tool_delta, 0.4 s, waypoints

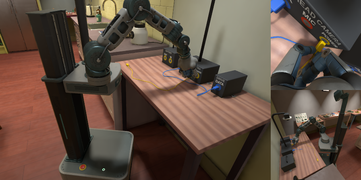R 350 429 891, 44 87 20, 41 0 -91, 3, tips 0 -12 157, -23 0 94, 0 10 157, 16 0 122. Base. Camera 482, 1 51 86, 100 -1 0

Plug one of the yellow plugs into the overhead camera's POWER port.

R514499505500502500497t500502501i500500504m500498500r508500487 B500500500
